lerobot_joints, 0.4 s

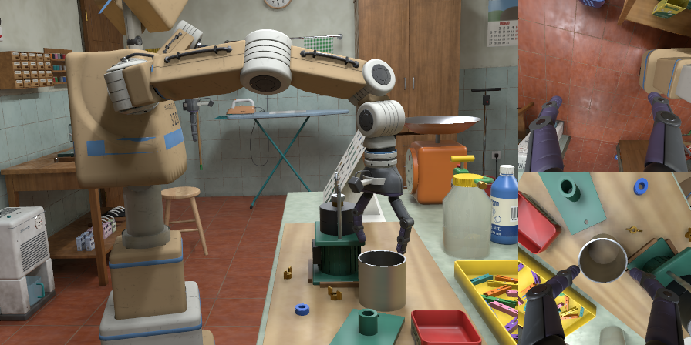R joints 102 35 -128 52 -70 26 -11, 481 -449 138, 0 0 -100, -50 87 0, 76, tips 0 -46 147, 0 47 147. L joints -40 138 -81 78 49 42 -134, 166 714 232, 0 0 -100, 0 -100 0, 126, tips 0 75 146, 0 -74 147. Torso joints 538. Base. Camera 117 -1365 470, 14 97 -19, 99 -15 -5
{"right_j1.pos": 102.4, "right_j2.pos": 35.0, "right_j3.pos": -127.7, "right_j4.pos": 52.3, "right_j5.pos": -70.2, "right_j6.pos": 26.1, "right_j7.pos": -11.1, "right_grip.pos": 60, "right_thumb_x.pos": 0.0, "right_thumb_y.pos": -46.0, "right_thumb_z.pos": 146.6, "right_index_x.pos": 0.0, "right_index_y.pos": 46.5, "right_index_z.pos": 146.6, "left_j1.pos": -39.8, "left_j2.pos": 137.6, "left_j3.pos": -80.7, "left_j4.pos": 78.4, "left_j5.pos": 49.2, "left_j6.pos": 42.2, "left_j7.pos": -133.9, "left_grip.pos": 100, "left_thumb_x.pos": 0.0, "left_thumb_y.pos": 74.6, "left_thumb_z.pos": 146.0, "left_index_x.pos": 0.0, "left_index_y.pos": -74.1, "left_index_z.pos": 146.5, "t1.pos": 538.2, "forward.pos": 0.0, "left.pos": 0.0, "turn_left.pos": 0.0}

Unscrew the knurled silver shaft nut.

{"right_j1.pos": 115.6, "right_j2.pos": 33.6, "right_j3.pos": -128.4, "right_j4.pos": 59.4, "right_j5.pos": -79.8, "right_j6.pos": 29.4, "right_j7.pos": -4.3, "right_grip.pos": 42, "right_thumb_x.pos": 0.0, "right_thumb_y.pos": -38.8, "right_thumb_z.pos": 146.4, "right_index_x.pos": 0.0, "right_index_y.pos": 29.0, "right_index_z.pos": 147.1, "left_j1.pos": -39.9, "left_j2.pos": 137.6, "left_j3.pos": -80.6, "left_j4.pos": 78.4, "left_j5.pos": 49.1, "left_j6.pos": 42.1, "left_j7.pos": -133.8, "left_grip.pos": 100, "left_thumb_x.pos": 0.0, "left_thumb_y.pos": 74.6, "left_thumb_z.pos": 146.0, "left_index_x.pos": 0.0, "left_index_y.pos": -74.1, "left_index_z.pos": 146.5, "t1.pos": 538.6, "forward.pos": 0.0, "left.pos": -0.1, "turn_left.pos": 0.0}
